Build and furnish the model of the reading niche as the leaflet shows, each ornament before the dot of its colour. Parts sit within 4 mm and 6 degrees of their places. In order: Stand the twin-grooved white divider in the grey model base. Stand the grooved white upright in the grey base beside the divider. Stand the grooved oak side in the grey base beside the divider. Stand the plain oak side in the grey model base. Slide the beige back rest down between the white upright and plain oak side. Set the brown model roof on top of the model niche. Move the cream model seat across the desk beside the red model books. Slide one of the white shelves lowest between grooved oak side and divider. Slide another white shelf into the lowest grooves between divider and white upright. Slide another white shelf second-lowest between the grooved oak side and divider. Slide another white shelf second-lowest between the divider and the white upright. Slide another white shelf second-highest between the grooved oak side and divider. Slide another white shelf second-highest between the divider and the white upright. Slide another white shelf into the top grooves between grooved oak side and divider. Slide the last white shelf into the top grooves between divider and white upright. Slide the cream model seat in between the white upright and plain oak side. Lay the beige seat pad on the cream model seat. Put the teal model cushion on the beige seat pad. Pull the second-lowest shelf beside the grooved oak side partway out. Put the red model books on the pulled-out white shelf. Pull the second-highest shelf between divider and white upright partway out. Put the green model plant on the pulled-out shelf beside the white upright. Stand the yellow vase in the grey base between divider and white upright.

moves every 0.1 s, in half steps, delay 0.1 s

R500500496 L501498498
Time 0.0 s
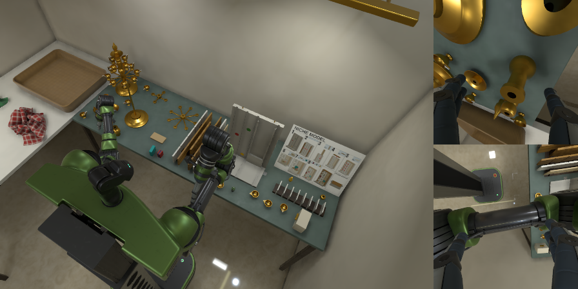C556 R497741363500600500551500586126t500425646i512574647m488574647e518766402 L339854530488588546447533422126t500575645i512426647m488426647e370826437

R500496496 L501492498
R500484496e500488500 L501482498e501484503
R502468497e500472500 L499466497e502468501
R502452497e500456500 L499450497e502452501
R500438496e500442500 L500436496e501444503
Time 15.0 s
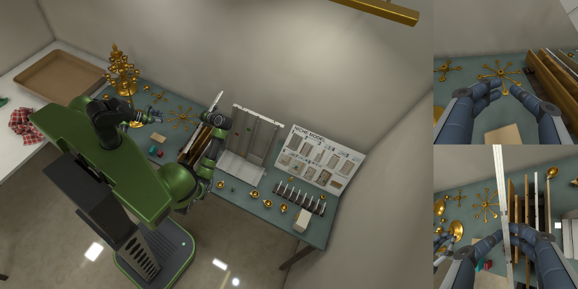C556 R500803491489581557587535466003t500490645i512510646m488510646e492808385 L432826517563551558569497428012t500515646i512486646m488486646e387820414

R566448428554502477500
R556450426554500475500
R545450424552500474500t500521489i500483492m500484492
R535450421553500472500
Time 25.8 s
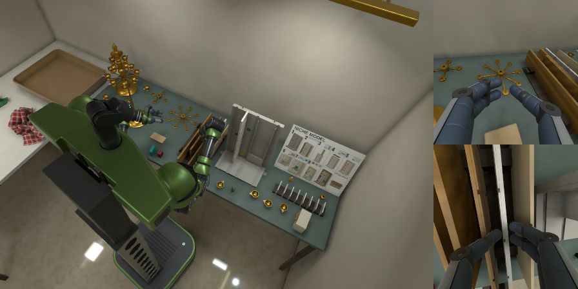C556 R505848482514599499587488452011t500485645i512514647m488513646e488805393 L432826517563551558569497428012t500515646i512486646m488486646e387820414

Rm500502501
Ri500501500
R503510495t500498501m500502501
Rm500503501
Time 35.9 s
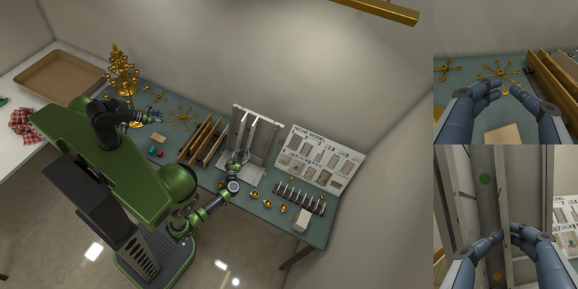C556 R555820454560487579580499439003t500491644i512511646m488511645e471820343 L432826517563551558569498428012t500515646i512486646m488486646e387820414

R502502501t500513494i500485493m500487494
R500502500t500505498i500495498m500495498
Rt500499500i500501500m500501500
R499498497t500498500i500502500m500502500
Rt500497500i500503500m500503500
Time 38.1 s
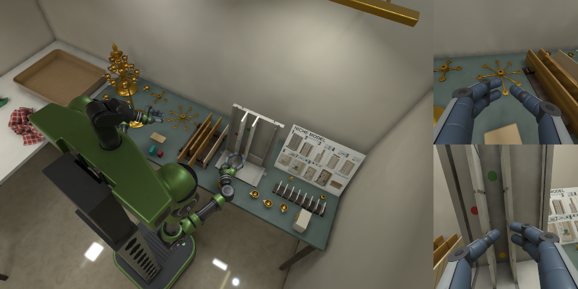C556 R545822446557502582582500443015t500483645i512515647m488515647e462818335 L432826517563552558569498428012t500515646i512486646m488486646e387820414

R414514536445486543500t500501500i500498500m500499500
R417516542442488544500t500504499i500496499m500497499
R418516548439488544500t500506498i500495499m500495499
R420516556439490544500t500500501i500502501m500501501
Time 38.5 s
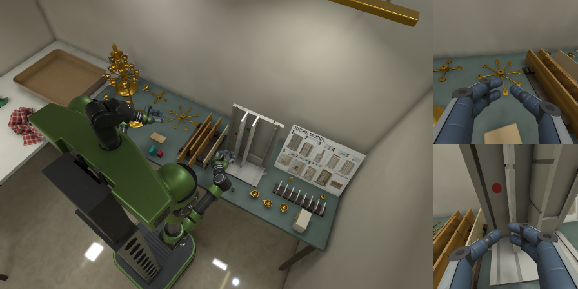C556 R531825453546540579586503449009t500486644i512512646m488513646e464819334 L432826517563551558569497428012t500515646i512486646m488486646e387820414

R422518564439490544500m500503501
R425518571439490544500t500496502
R426520576439490544500i500502500
R427520579439492544500
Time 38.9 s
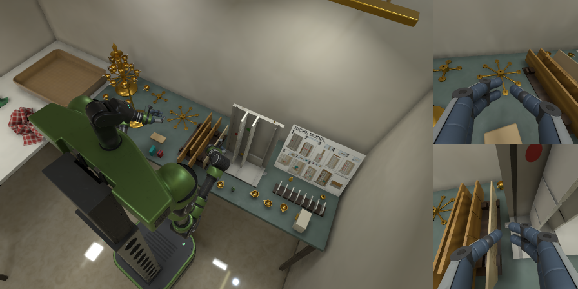C556 R517829463527574562588507453012t500485645i512514647m488514646e475820348 L432826517563552558569498428012t500515646i512486646m488486646e387820414

R427522579439492544500
R427522575438492542500
R428526570440492543500
R432536559446492537500
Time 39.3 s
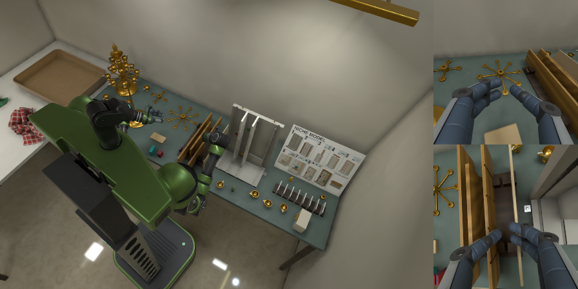C556 R503835477502596528587512453013t500485645i512514646m488515646e487812378 L432826517563552558569498428012t500515646i512486646m488486646e387820414

R444550548454494532500
R464558527470496521500
R481560512
R493554500
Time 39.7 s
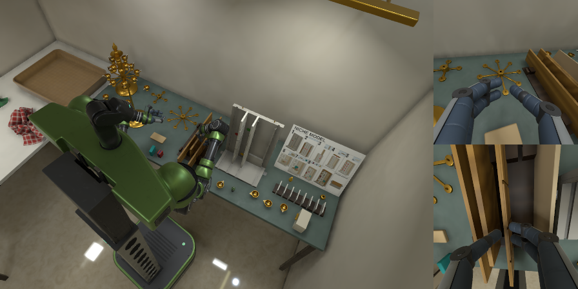C556 R496844483487599507587515453013t500485645i512514646m488515646e490806391 L432826517563552558569497428012t500515646i512486646m488486646e387820414

R499544497
R499530497
R501518498
R498512499
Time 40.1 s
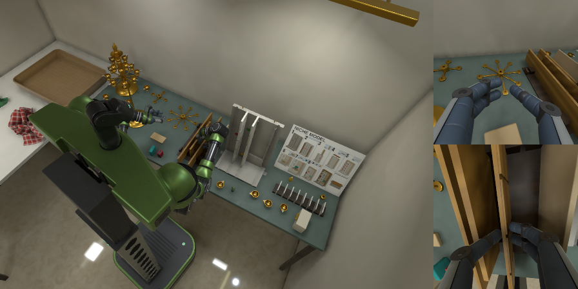C556 R496850483486599507587516453011t500486645i512514646m488515646e490806390 L432826517563551558569498428012t500515646i512486646m488486646e387820414

R498508499t500497501
hold
hold
Rt500496501
hold
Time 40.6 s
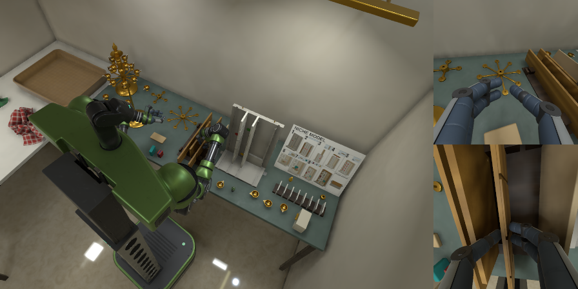C556 R496850483486599508587516453011t500486645i512514646m488515646e490806390 L432826517563552558569498428012t500515646i512486646m488486646e387820414

Rt500495501
Rt500495502
Rt500503501i500495500m500495500
hold
Rt500505500
Rt500501500i500499500m500499500
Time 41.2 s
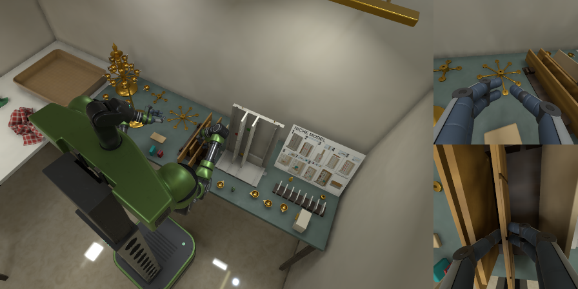C556 R496850483486599508587516453006t500488646i512512647m488512647e490806390 L432826517563552558569497428012t500515646i512486646m488486646e387820414

Rt500508496i500493497m500493497
Rt500516492i500486494m500487494
Rt500522487i500481491m500482491
Rt500521488
R497492498498500496500m500482492
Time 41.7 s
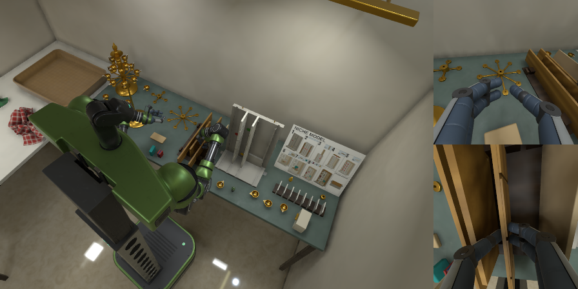C556 R496851483486599507587516453004t500490645i512511646m488511646e490806390 L432826517563552558569497428012t500515646i512486646m488486646e387820414

R497474498495500492500t500520489
R497454498494500487500
R497434498493500484500
R498418485500500481500
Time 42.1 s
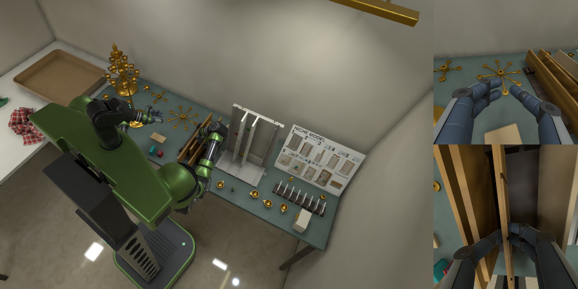C556 R496847483491599505587510452003t500491644i512511646m488511646e489806391 L432826517563552558569497428012t500515646i512486646m488486646e387820414

R501398468510498480500
R507386448521496478500
R510382431529496476500
R517386421534494472500
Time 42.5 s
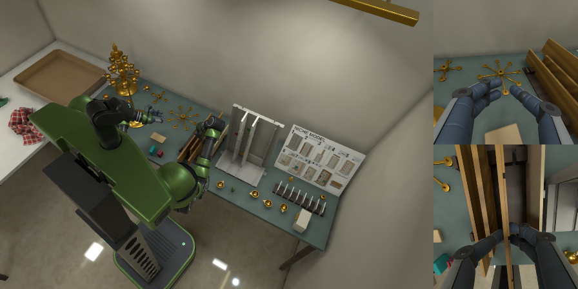C556 R496831478502599511589503454003t500491644i512511647m488511646e486809386 L432826517563552558569497428012t500515646i512486646m488486646e387820414

R523390418537494467500t500519490i500480490
R531402420541494464500
R541420427542496463500
R545444439544496464500
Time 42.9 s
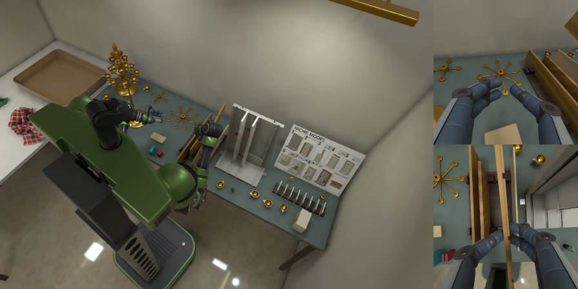C556 R501813466519593532590497457003t500491644i512511647m488511646e484814374 L432826517563551558569497428012t500515646i512486646m488486646e387820414

R547468451546496465500
R541488464546498468500
R531502472548498469500
R519510477550498470500t500518491
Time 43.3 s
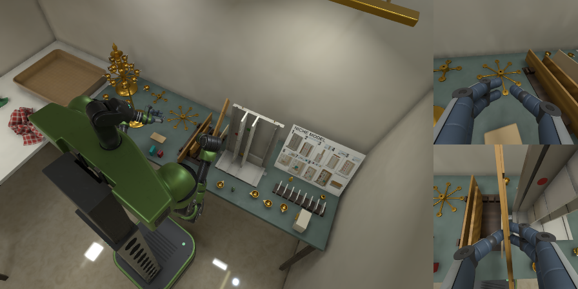C556 R508808459534576555590491457003t500491644i512511647m488511646e479819357 L432826517563551558569497428012t500515646i512486646m488486646e387820414

R511516479549498471500
R508518479550500472500
R507520481552500474500
R511522483553502476500
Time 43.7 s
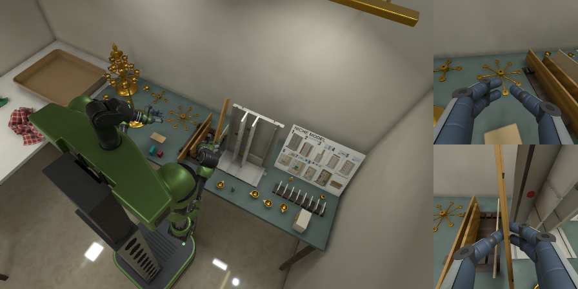C556 R511810457544552573589489455003t500491644i512511647m488511646e470819336 L432826517563551558569497428012t500515646i512486646m488486646e387820414

R518522486554504477500
R534522491554508482500
R553524495553510483500
R562526503545512488500
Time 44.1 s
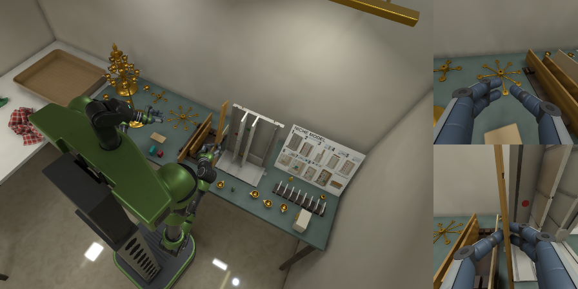C556 R514813456550523584587493451003t500491644i512511647m488511646e463817325 L432826517563551558569497428012t500515646i512486646m488486646e387820414

R559528511534510491500
R546526513522508495500
R525520509
hold
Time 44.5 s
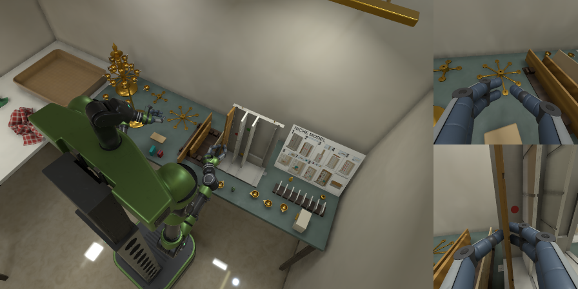C556 R524817458555505584584499445003t500491644i512511647m488511646e463818328 L432826517563552558569497428012t500515646i512486646m488486646e387820414

R500504500
R498500499
hold
Rt500517492i500479490m500481491
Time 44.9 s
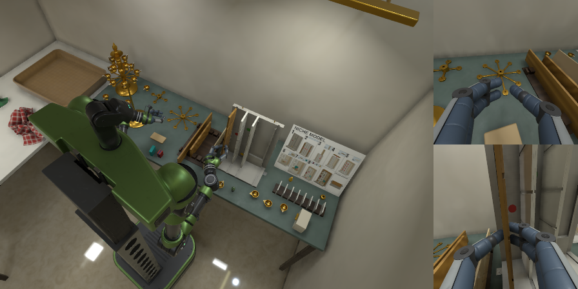C556 R524819458555504583583500445003t500491644i512511647m488511646e463818328 L432826517563551558569497428012t500515646i512486646m488486646e387820414

hold
hold
R502506508499496494500
R503514518499494490500
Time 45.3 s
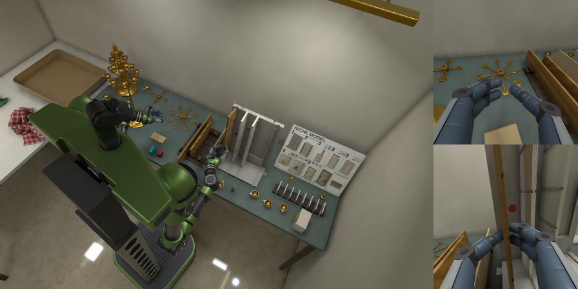C556 R524819458555504583583500445003t500491644i512511647m488511646e463818328 L432826517563552558569497428012t500515646i512486646m488486646e387820414

R501518517497494489500
R497516508498496492500
R492510497
R486504492
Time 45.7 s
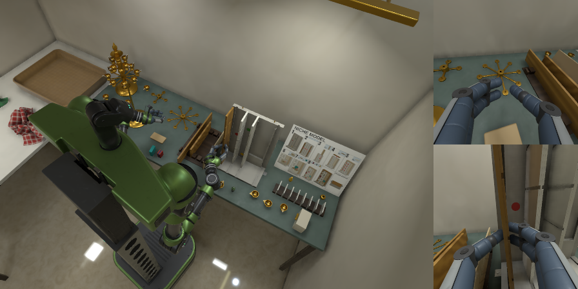C556 R524822461553502585585494448003t500491644i512511647m488511646e465818330 L432826517563552558569497428012t500515646i512486646m488486646e387820414

R483502489
R483502489
R486502492502500501500
R492502490503500502500
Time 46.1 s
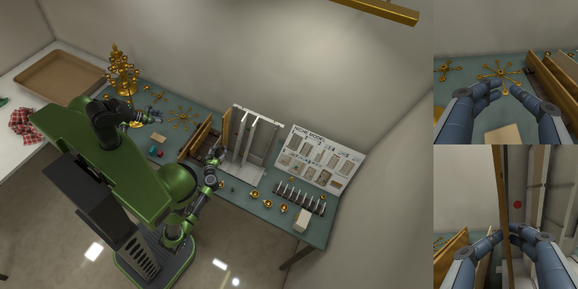C556 R522822460552502585585494448003t500491644i512510646m488511646e464818328 L432826517563551558569497428012t500515646i512486646m488486646e387820414

R500500488505500503500
R507500488506500506500
R516502493507500504500
R519502500508500503500
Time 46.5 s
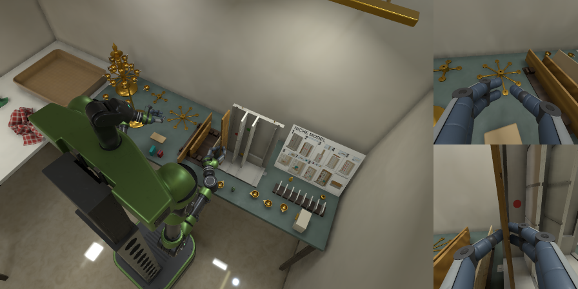C556 R522823458552501585585496448003t500491644i512510646m488511646e463818328 L432826517563552558569497428012t500515646i512486646m488486646e387820414

R520504513510500499500
R519504522511500497500
R517502522509500496500
R509500515
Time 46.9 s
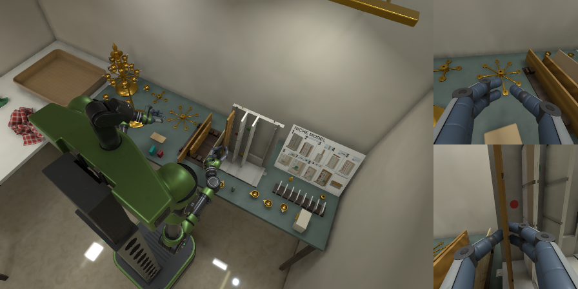C556 R525823461552497585585500448003t500491644i512510647m488511646e465818332 L432826517563552558569497428012t500515646i512486646m488486646e387820414

R505498508
R501500503501500498500t500517492i500479489
hold
hold
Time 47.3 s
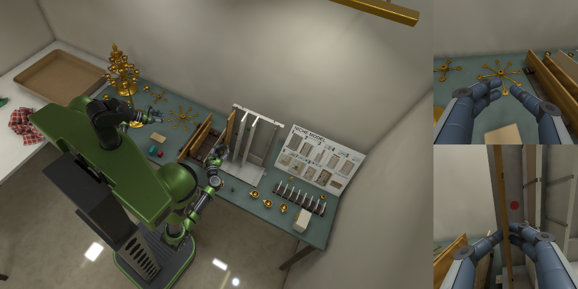C556 R526824462552495585585500448003t500491644i512510647m488511646e466819333 L432826517563552558569497428012t500515646i512486646m488486646e387820414

hold
R506498506503500499500
R509498513
R511498516
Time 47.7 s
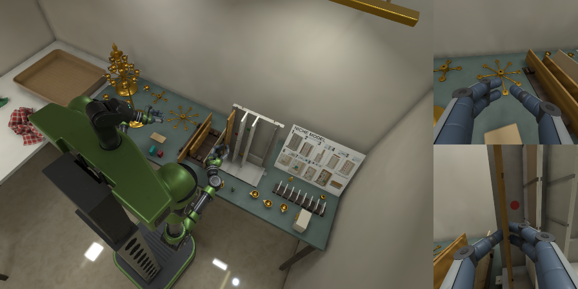C556 R527824463552494585585500448003t500490644i512510647m488510646e467819334 L432826517563552558569497428012t500515646i512486646m488486646e387820414

R510498518503500499500
R509498515
R509498515
R508498514498500499500
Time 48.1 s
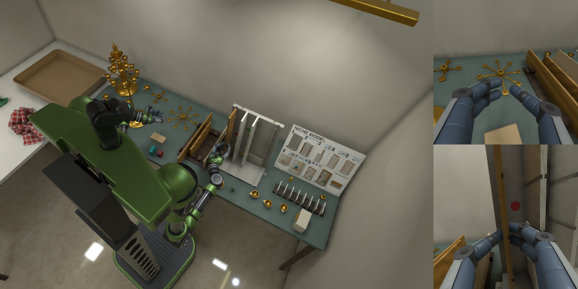C556 R529824467552493585585500448003t500490644i512510647m488511646e469819337 L432826517563552558569497428012t500515646i512486646m488486646e387820414

R507498511496500502500
R505500508
R504500505497500501500
R502502504
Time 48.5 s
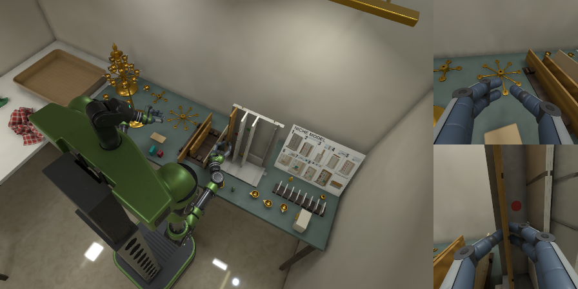C556 R530824468552495585585500448003t500490644i512510647m488511646e470819339 L432826517563552558569497428012t500515646i512486646m488486646e387820414

hold
hold
hold
R502500501t500512495i500483491m500486493
Rt500504498i500494497m500495498
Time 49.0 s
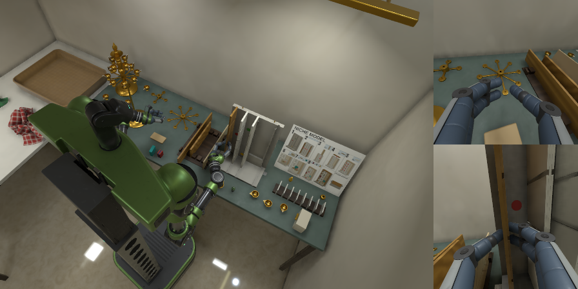C556 R530824469552495585585499448004t500489645i512511646m488511646e470819339 L432826517563551558569497428012t500515646i512486646m488486646e387820414

R501500498t500499500i500501500m500501500
Rt500498500i500502500m500502500
R500500496t500497500i500503500m500504500
R499498494t500497500i500504500m500504500
R493498481t500492500i500507500m500507500
R484498469
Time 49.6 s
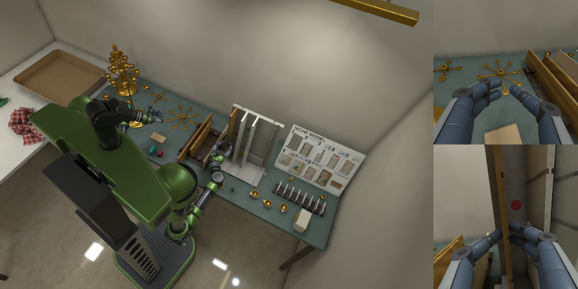C556 R530824468552495585585499448011t500486645i512514647m488515646e470819339 L432826517563552558569497428012t500515646i512486646m488486646e387820414

R477498457
R475500454t500498501
R479498461
R487500475
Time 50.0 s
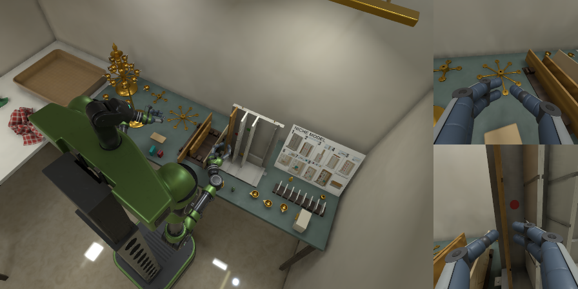C556 R527824462552495585585500448023t500480645i512519647m488519646e465818332 L432826517563551558569497428012t500515646i512486646m488486646e387820414

R494500487
R497500493
hold
R498498496
